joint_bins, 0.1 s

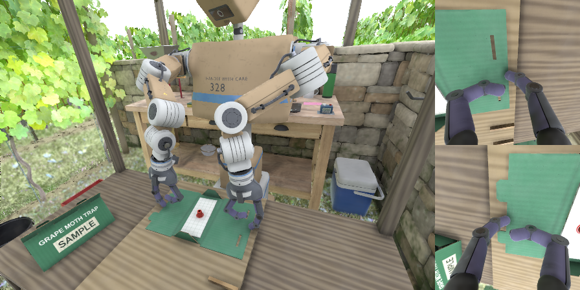R joints 90 -12 -125 46 -71 18 60, 461 -122 29, 1 -15 -99, -2 99 -15, 0, tips 0 -3 147, 0 11 108. L joints 91 -2 -120 57 -72 12 62, 455 160 29, 0 14 -99, -2 99 14, 0, tips 0 3 147, 0 -11 108. Torso joints 544. Base. Camera 849 259 469, -82 -37 -43, -39 92 -6

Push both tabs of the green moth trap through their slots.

129 128 129 129 127 128 128 0 128 128 128 128 128 128 129 128 128 128 127 128 128 0 128 127 128 128 128 128 128 128 128 128
